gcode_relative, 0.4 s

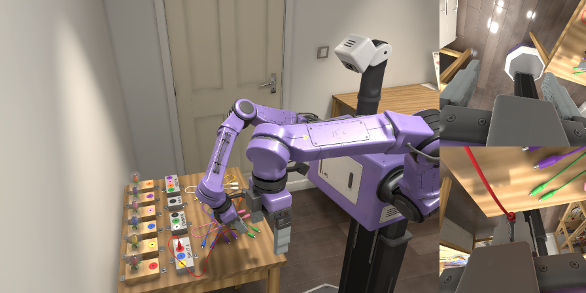R 453 -68 101, -48 9 -87, -17 -98 0, 10. L 531 249 381, 0 0 -100, 0 -100 0, 94. Base. Camera 798 718 882, -30 -83 -47, -93 36 -6

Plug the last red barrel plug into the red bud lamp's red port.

T1 G91 G1 X69.4 Y-4.3 Z33.1 A-3.2 B-21.9 C8.6 S0.2
